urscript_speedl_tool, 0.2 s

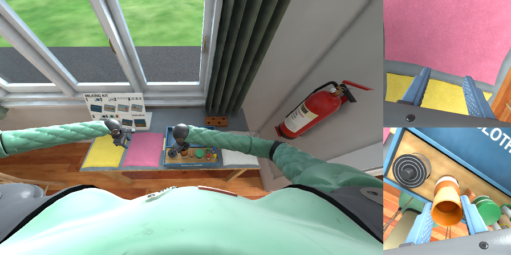R -48 747 311, 0 100 0, 70 0 72, 41. L -438 799 378, 0 100 0, 1 0 -100, 50. Base. Head 0 57. Camera 902, 0 84 54, 100 0 0

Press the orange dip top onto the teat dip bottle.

speedl(in_tool([-0.004, -0.004, 0.020, 0.00, 0.00, 0.00]), a=5) # right
rq_move(183) # right
speedl(in_tool([0.000, 0.000, 0.000, 0.00, 0.00, 0.00]), a=5) # left
rq_move(138) # left
set_base([0.000, 0.000, 0.00])
set_head([0.00, 0.00])
